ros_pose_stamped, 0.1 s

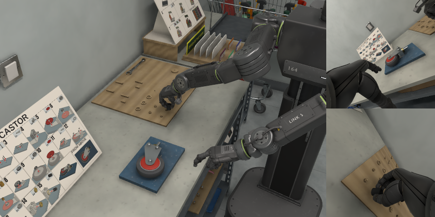R 323 -480 56, -26 1 -97, 10 -99 -3, 13, tips 13 27 105, 20 52 105, 5 52 105, -8 36 49, -18 34 44. L 590 -148 117, 13 -26 -96, -43 85 -29, 81, tips 13 10 103, 20 -86 105, 5 -90 106, -8 -34 55, -18 -33 50. Base. Camera 1311 147 938, -66 -44 -61, -55 83 0
right_pose: {position: {x: 0.3225, y: -0.4796, z: 0.0560}, orientation: {x: -0.990, y: -0.054, z: 0.131, w: 0.010}}
right_gripper: {position: 0.0128}
right_thumb: {thumb_x: 0.0129, thumb_y: 0.0266, thumb_z: 0.1045}
right_index: {index_x: 0.0199, index_y: 0.0523, index_z: 0.1048}
right_middle: {middle_x: 0.0053, middle_y: 0.0516, middle_z: 0.1054}
right_ring: {ring_x: -0.0083, ring_y: 0.0359, ring_z: 0.0487}
right_little: {little_x: -0.0184, little_y: 0.0341, little_z: 0.0443}
left_pose: {position: {x: 0.5903, y: -0.1479, z: 0.1166}, orientation: {x: -0.230, y: 0.962, z: -0.143, w: 0.035}}
left_gripper: {position: 0.0806}
left_thumb: {thumb_x: 0.0126, thumb_y: 0.0102, thumb_z: 0.1033}
left_index: {index_x: 0.0198, index_y: -0.0860, index_z: 0.1053}
left_middle: {middle_x: 0.0054, middle_y: -0.0899, middle_z: 0.1057}
left_ring: {ring_x: -0.0081, ring_y: -0.0343, ring_z: 0.0549}
left_little: {little_x: -0.0182, little_y: -0.0327, little_z: 0.0501}
base: {forward: 0.0000, left: 0.0000, turn_left: 0.000}

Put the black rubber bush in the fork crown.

right_pose: {position: {x: 0.3425, y: -0.4700, z: 0.0570}, orientation: {x: -0.990, y: -0.124, z: 0.058, w: 0.017}}
right_gripper: {position: 0.0003}
right_thumb: {thumb_x: 0.0135, thumb_y: 0.0335, thumb_z: 0.1028}
right_index: {index_x: 0.0192, index_y: 0.0501, index_z: 0.1044}
right_middle: {middle_x: 0.0052, middle_y: 0.0469, middle_z: 0.1035}
right_ring: {ring_x: -0.0084, ring_y: 0.0351, ring_z: 0.0490}
right_little: {little_x: -0.0181, little_y: 0.0344, little_z: 0.0445}
left_pose: {position: {x: 0.5904, y: -0.1481, z: 0.1164}, orientation: {x: -0.231, y: 0.962, z: -0.143, w: 0.036}}
left_gripper: {position: 0.0804}
left_thumb: {thumb_x: 0.0126, thumb_y: 0.0105, thumb_z: 0.1035}
left_index: {index_x: 0.0201, index_y: -0.0887, index_z: 0.1044}
left_middle: {middle_x: 0.0054, middle_y: -0.0900, middle_z: 0.1057}
left_ring: {ring_x: -0.0081, ring_y: -0.0343, ring_z: 0.0550}
left_little: {little_x: -0.0181, little_y: -0.0327, little_z: 0.0495}
base: {forward: -0.0001, left: 0.0000, turn_left: 0.000}
